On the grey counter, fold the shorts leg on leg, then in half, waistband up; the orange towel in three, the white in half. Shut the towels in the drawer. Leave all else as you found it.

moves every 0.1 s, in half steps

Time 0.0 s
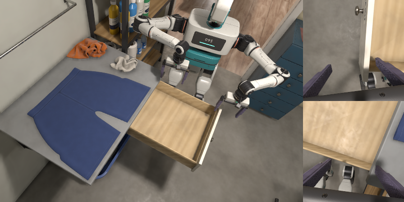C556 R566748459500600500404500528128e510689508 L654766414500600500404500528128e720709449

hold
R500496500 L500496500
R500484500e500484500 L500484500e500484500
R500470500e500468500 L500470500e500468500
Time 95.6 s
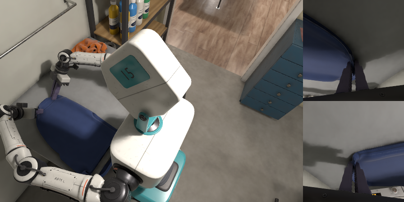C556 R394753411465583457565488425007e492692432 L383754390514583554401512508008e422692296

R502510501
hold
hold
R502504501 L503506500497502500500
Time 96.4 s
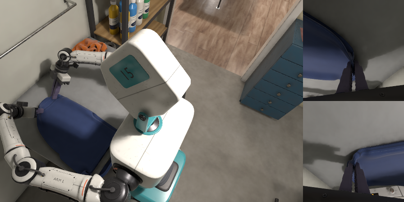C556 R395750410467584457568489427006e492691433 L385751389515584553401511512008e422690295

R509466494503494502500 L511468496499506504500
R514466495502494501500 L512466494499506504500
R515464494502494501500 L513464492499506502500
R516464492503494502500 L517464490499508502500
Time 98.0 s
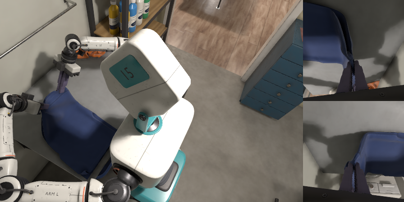C556 R414721401469586459580500440006e506678447 L403721379515586549405500530007e419676277

R529476484502492501500 L530476483500506503500
R531478485503492502500 L530478483499506504500
R531480485503494502500 L532480484499508504500
R531484485502494501500 L529484484499506502500
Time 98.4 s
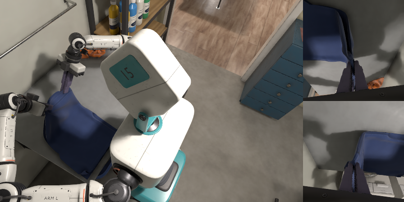C556 R421716398469586460583503444006e510676450 L410716375515587548406497534007e419674272

R527488487 L525488486499506502500
R520490490503496500500 L518490489
R516494492 L514494491500502500500
R508496496500498500500 L509498494500502500500
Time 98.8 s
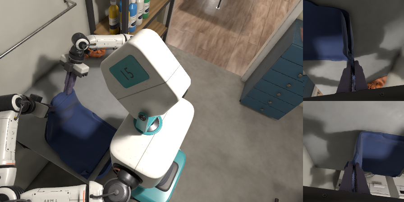C556 R425714396470587460584504446006e512675451 L414714373515587547407496536007e420673270

hold
hold
hold
hold
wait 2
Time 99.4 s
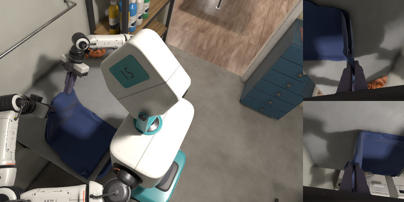C556 R425714396470587460584504446006e512675451 L414714373515587547407496537007e420673269

B493500500
B479500500
B464500499
R507496498502500501500 B456500499
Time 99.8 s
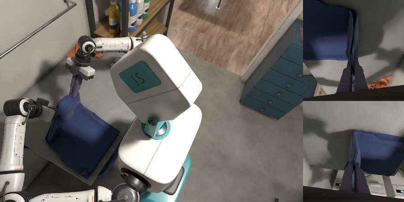C556 R435714391471587460584504446006e520675447 L424715368516587547407497537007e427673266

L503496500 B458500499
B468500499
B485500500
hold
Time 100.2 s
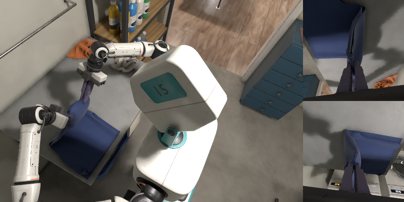C556 R446714386470587460584504446006e533675441 L435714363515587547407496537007e440673259

hold
hold
hold
hold
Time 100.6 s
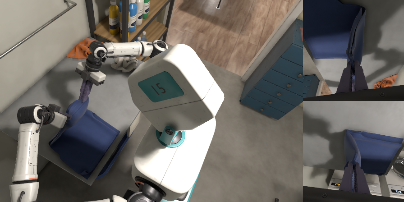C556 R445714386470587460584504446006e532675441 L434714363515587547407496537007e439673260

hold
hold
hold
hold
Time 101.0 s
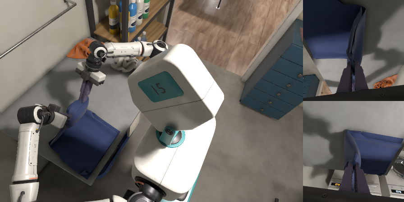C556 R445714386470587460584504446006e532675441 L434714363516587547407496537007e439673260

hold
hold
hold
hold
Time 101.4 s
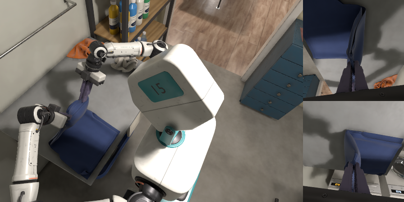C556 R445714386470587460584504446006e532675441 L434714363516587547407496537007e439673260

hold
hold
R507502498502500501500e503510502 L505502496e502510494
R513506492503498502500e511512506 L512504491500502503500
R521508488505498504500 L518508486501502506500
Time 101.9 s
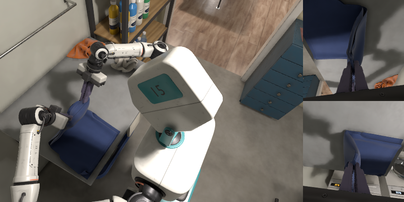C556 R447715386470587461584505447006e533676442 L435715362515587547407496538007e439674259

R526508485504498505500 L522510484501502508500
R530516483504496505500 L529516481501502508500
R532520484505496506500 L529518481503502510500
R532520484506496505500 L530520480501504508500
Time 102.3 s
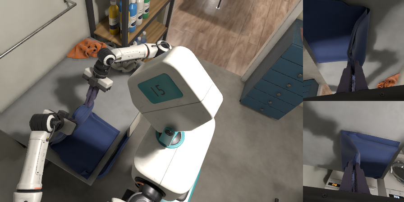C556 R453718382466587463585511449006e538678444 L441718359509587549408488539007e440675252

R532520484506496505500 L531520481501504508500
R532524484506498505500 L530522483501504508500
R531526485505498506500 L529524484501504508500
R528524486505496506500 L529526484501504508500
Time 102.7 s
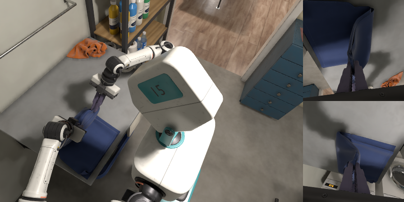C556 R460723378463587467585518451006e543679446 L448723355505587550411482541007e441677247

R528524486506496505500 L528526486501504508500
R528526486508496506500 L526526485501502508500
R527528487508496506500 L525526486501502508500
R524528488506496505500 L522526487501504508500
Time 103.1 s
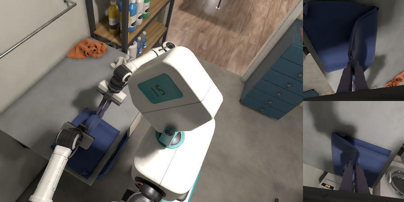C556 R466729375459586470586525455006e546681448 L454729352500586551413475542007e442679244

R523526489505498506500 L522526487501504508500
R524528488505498506500 L522528487501504508500
R524528488506496505500 L522528487501504508500
R523528489506496505500e507504500 L521528488501502508500
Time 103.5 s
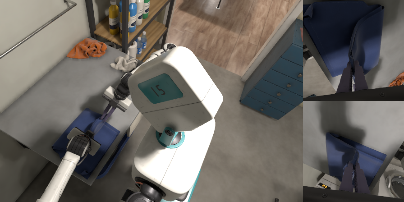C556 R471735373456585473585531458006e549684449 L459735349496585552416469545007e443681241

R523530489506496505500e508506503 L521528488501502508500
R520528490507496508500 L521530488501504508500
R519528491505498506500 L518530489500504507500e501510498
R516526492506498505500 L514524491501504508500e501500498
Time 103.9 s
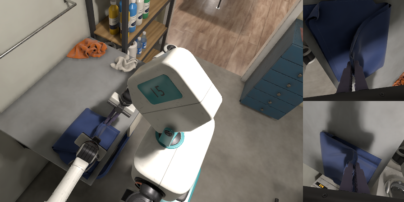C556 R475741371452584476584537461006e550686449 L463742347492584553419463546007e443684241

R516528492506496505500 L516528492501504508500e502514501
R514528495506496505500 L512526491501502508500e502518501
R511522496506498505500 L510522493500502507500
R508518496505498504500 L508518496499502504500
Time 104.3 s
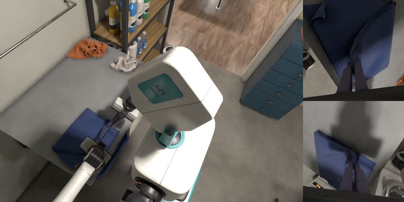C556 R478747369449583478584542465006e550690449 L466747345488583554423458548007e443687241

R507512498503498502500 L504512498500502503500
L504506498500500503500
R502502501
hold
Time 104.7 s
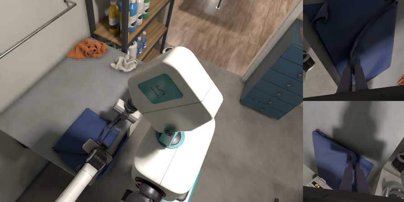C556 R479749369448583479583544467006e551691449 L467749345486583554424456548007e443689241

hold
R500500500500502497497 L500500500497500498497
R502502501498502493504 L501500498496498495510
R502502501497504490500 L500502497494496491503
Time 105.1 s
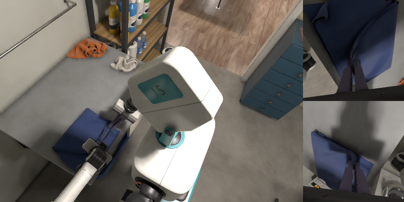C556 R479749369450584478584541466006e550690448 L467749345488584553423458548006e443688241

R503500500497506488513 L502502497491496488513
R504500498496506485500 L505502496490496487500
R505502496495506484516 L505502496488494486521
R505502496495504484500 L502500497488494486500
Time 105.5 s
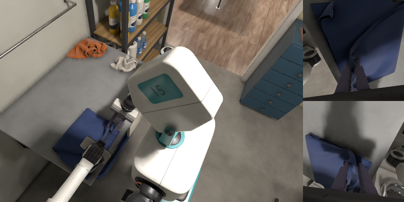C556 R480749368458588478587531461028e547689448 L468749344494588547417470547021e442687244

R505502496495504484507 L504500498491496486514
R506502495492502484500 L508502499491498486500
R508502493492500484507 L510502497492500487507
R506502495494500485500 L508502499492500487500
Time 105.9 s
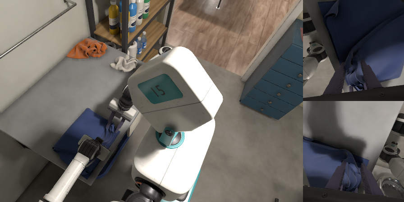C556 R482750367470592474589518458042e545688447 L469750344503591540414482548042e441686246

R506500492492500487504 L511502498494500485503
R510500490493500490500 L514500498494500488500
R510502490494500491500 L512500497494500491500
R511502488496500492500 L515500496496500492500
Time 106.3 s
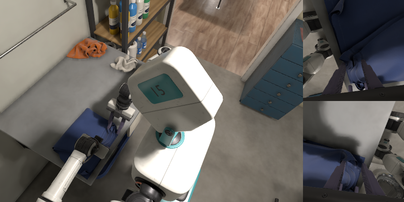C556 R483750365478592469590508457046e544689446 L472750343512593536413493548045e441686248

R514502488498500493500 L518502496498500493500
R517500487496500495500 L519502494498500493500e499492502
R517500487496500495503 L520500493496500495503e499496504
R517500487496500495503 L520500493498500496500e500502503
